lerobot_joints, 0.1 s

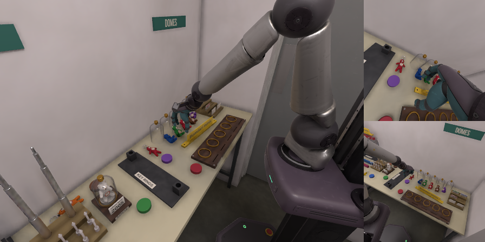R joints -25 29 -45 117 16 9 11, 503 -142 1043, -3 -2 -100, 79 -61 -1, 61, tips 15 9 124, 24 85 126, 6 85 125, -10 40 66, -21 39 60. Torso joints 777. Base. Camera 346 510 1499, 19 -82 -54, -97 -23 0
{"j1.pos": -24.7, "j2.pos": 28.7, "j3.pos": -44.8, "j4.pos": 117.4, "j5.pos": 16.3, "j6.pos": 8.9, "j7.pos": 11.1, "grip.pos": 64, "thumb_x.pos": 15.2, "thumb_y.pos": 9.0, "thumb_z.pos": 124.4, "index_x.pos": 23.8, "index_y.pos": 85.4, "index_z.pos": 125.6, "middle_x.pos": 6.3, "middle_y.pos": 85.1, "middle_z.pos": 125.4, "ring_x.pos": -10.0, "ring_y.pos": 39.9, "ring_z.pos": 65.7, "little_x.pos": -21.4, "little_y.pos": 38.7, "little_z.pos": 59.6, "t1.pos": 777.2, "forward.pos": 0.0, "left.pos": 0.0, "turn_left.pos": 0.0}

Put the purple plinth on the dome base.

{"j1.pos": -36.6, "j2.pos": 42.1, "j3.pos": -55.9, "j4.pos": 113.0, "j5.pos": 22.4, "j6.pos": 15.1, "j7.pos": 26.2, "grip.pos": 64, "thumb_x.pos": 15.3, "thumb_y.pos": 8.4, "thumb_z.pos": 124.4, "index_x.pos": 23.8, "index_y.pos": 84.7, "index_z.pos": 125.6, "middle_x.pos": 6.5, "middle_y.pos": 84.4, "middle_z.pos": 125.3, "ring_x.pos": -10.4, "ring_y.pos": 40.2, "ring_z.pos": 66.0, "little_x.pos": -21.2, "little_y.pos": 38.7, "little_z.pos": 59.6, "t1.pos": 777.1, "forward.pos": 0.0, "left.pos": 0.0, "turn_left.pos": 0.0}
